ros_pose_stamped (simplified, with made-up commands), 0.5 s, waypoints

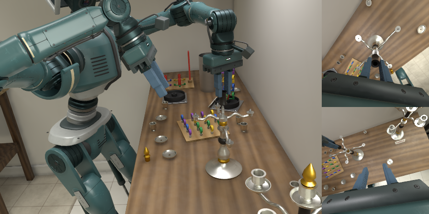R 434 -254 1183, 41 12 -90, 27 -96 0, 42. L 533 -28 1087, 0 1 -100, -64 -77 0, 22. Base. Camera 708 -873 1439, -38 83 -41, 92 37 -10
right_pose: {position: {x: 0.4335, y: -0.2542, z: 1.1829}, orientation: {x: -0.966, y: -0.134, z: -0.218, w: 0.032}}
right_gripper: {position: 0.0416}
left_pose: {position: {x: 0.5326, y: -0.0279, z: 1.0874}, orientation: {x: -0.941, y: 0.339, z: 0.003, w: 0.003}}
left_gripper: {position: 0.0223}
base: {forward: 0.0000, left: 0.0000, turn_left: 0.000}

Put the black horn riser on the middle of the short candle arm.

right_pose: {position: {x: 0.4341, y: -0.2540, z: 1.1832}, orientation: {x: -0.966, y: -0.134, z: -0.218, w: 0.034}}
left_pose: {position: {x: 0.5324, y: -0.0279, z: 1.0519}, orientation: {x: -0.941, y: 0.339, z: 0.002, w: 0.003}}
left_gripper: {position: 0.0000}
base: {forward: 0.0002, left: -0.0007, turn_left: 0.000}
